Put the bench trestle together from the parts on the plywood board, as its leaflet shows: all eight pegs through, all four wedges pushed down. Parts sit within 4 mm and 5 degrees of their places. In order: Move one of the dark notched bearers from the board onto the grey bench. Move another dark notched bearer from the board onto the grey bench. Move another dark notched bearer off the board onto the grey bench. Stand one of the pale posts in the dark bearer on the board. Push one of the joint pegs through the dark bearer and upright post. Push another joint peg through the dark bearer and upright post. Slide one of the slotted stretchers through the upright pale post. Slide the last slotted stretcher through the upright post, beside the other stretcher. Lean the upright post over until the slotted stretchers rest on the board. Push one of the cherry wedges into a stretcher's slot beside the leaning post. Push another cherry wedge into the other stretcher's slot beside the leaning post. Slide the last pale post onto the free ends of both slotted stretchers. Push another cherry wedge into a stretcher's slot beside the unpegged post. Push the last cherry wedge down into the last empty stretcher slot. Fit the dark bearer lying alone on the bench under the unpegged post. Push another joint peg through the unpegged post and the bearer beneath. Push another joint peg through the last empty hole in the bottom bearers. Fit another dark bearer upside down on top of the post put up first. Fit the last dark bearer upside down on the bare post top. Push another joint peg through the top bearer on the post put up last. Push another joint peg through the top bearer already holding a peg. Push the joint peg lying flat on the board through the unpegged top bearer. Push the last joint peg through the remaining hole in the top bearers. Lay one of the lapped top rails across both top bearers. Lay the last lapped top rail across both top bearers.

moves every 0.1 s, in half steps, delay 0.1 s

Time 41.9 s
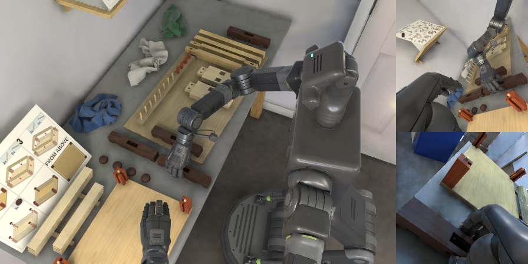C556 R476799408500600500455500411030t515522624i521568625m504568625r487568621l472566609e538762486 L467740333486590542495541409096t515512623i521394624m504394625r487393622l472396602e538712259

hold
hold
hold
R500498504
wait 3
Rt499515497i500491498m500496499l500499500
Rt500504500i500498500m500499500r500499500
Rt500499500i500501500m500501500r500501500l500501500
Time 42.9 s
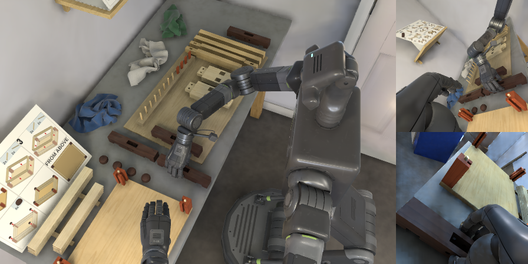C556 R476799408500600500455500411032t515521625i521569626m504568625r487568621l472567609e538762486 L467740333486590542495541409096t515512623i521394624m504394625r487393622l472396602e538712259

Rt500499500i500502500m500502500r500502500l500502500
Rt500499500i500502500m500502500r500503500l500503500
Rt500498500i500502500m500503500r500503500l500503500
Rt500494499i500506500m500507500r500507500l500509500
Rt500490499i500511500m500512500r500512500l501513500
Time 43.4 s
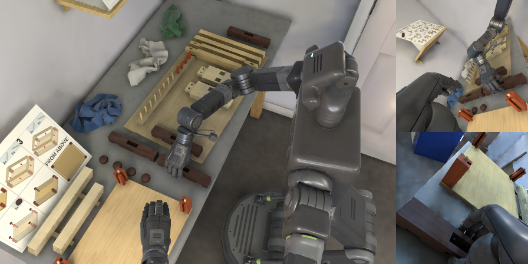C556 R476799408500600500455500411038t515519625i521571626m504572625r487572622l472570609e538761486 L467740333486590542495541409096t515512623i521394624m504394625r487393622l472396602e538712259

Rt500487500i500515500m500515500r500513500l500518499
Rt500485500i500517500m500517500r500516500l500517498
Rt500484500i500515500m500517500r500515500l500515496
Ri500511500m500511500r500512500
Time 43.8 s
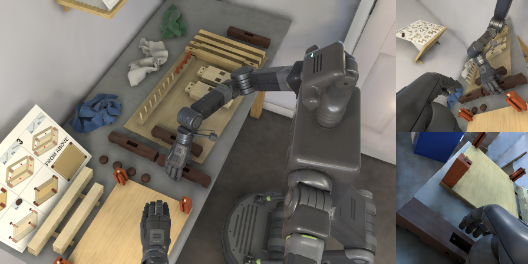C556 R476799408500600500455500411073t515503625i521591626m504591626r487590622l472593608e538761486 L467740333486590542495541409096t515512623i521394624m504394625r487393622l472396602e538712259

Rt500495500r500507500l500504498
hold
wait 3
R502496502
R502490502
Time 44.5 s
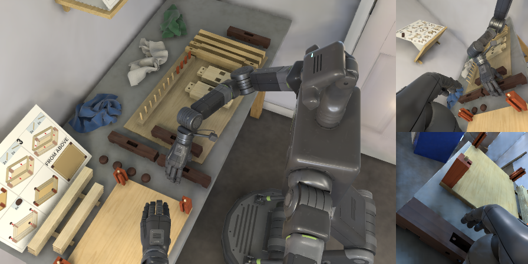C556 R476799408500600500455500411089t515495625i521599626m504599626r487599622l473597606e538761486 L467740333486590542495541409096t515512623i521394624m504394625r487393622l472396602e538712259

R500476502
R500462502500502500500
R502450506500506500500
R507446514502512500500
